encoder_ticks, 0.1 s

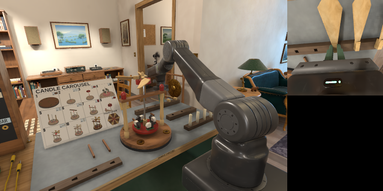R joints 13 72 35 -2 77 -14, 735 -233 920, -7 -1 -100, 1 -100 1, 12. Torso joints 531. Base. Camera -129 443 1319, 82 -49 -31, -53 -85 -4
2200,2864,2445,2031,2925,1893,12,531,0,0,2048

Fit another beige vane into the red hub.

2200,2861,2446,2031,2928,1893,0,532,0,0,2048
